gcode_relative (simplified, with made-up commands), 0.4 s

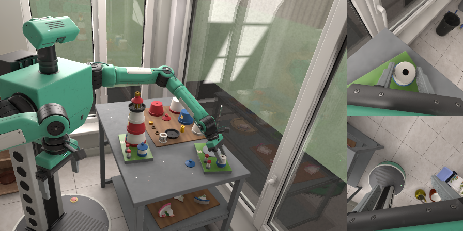R 413 -359 357, 0 0 -100, 0 -100 0, 110. L 798 367 71, 60 -13 -79, -21 -98 0, 46. Base. Camera 874 -805 945, -27 83 -50, 93 36 11

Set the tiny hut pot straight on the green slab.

T2 G91 G1 X-0.1 Y-0.4 Z-10.1 A0.0 B0.0 C0.0 S38.3
